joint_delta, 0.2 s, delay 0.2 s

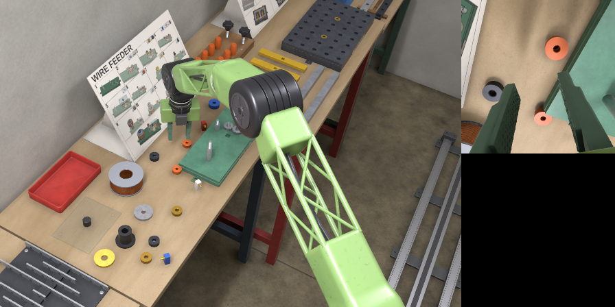R joints 4 62 63 0 54 18, 1091 -70 62, 0 0 -100, -38 -93 0, 42. Torso joints 717. Base. Camera -18 574 1352, 55 -42 -72, -53 -85 9

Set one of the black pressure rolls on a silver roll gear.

R459521487499492424500 B500500500
